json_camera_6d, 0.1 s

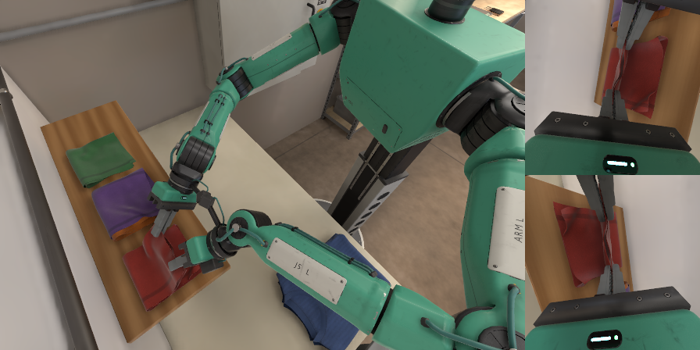R -253 136 602, -47 88 10, -45 -14 -88, 3. L -194 201 555, -82 46 35, 45 14 88, 3. Base. Camera 1776, 5 -58 -81
{"right": {"position": [-0.253, 0.136, 0.602], "rotation": [0.759, 0.462, -0.459, -0.450, -0.138, -0.882], "gripper": 0.003}, "left": {"position": [-0.194, 0.201, 0.555], "rotation": [-0.359, -0.875, 0.325, 0.455, 0.141, 0.880], "gripper": 0.003}, "base": [0.000, 0.000, 0.000]}

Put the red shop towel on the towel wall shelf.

{"right": {"position": [-0.245, 0.139, 0.618], "rotation": [0.762, 0.463, -0.452, -0.428, -0.164, -0.889], "gripper": 0.003}, "left": {"position": [-0.186, 0.204, 0.571], "rotation": [-0.353, -0.873, 0.336, 0.432, 0.167, 0.886], "gripper": 0.003}, "base": [0.000, 0.000, 0.001]}
